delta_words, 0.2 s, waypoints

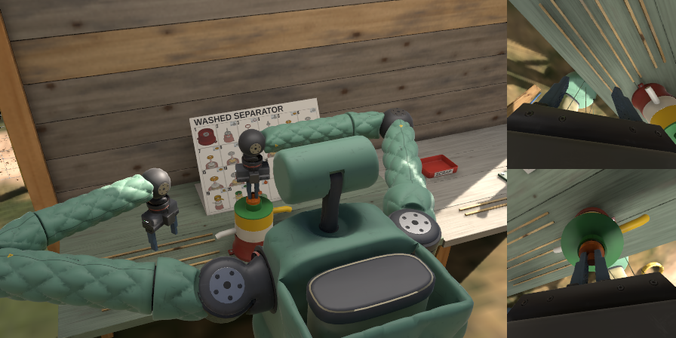R -20 957 1329, 0 100 1, 99 0 15, 13. L -296 969 1122, 1 100 1, 56 -1 83, 79. Base. Camera 1199, -1 54 84, 100 2 0

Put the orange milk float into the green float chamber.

R down 8 close 13 L right 0 B500500500
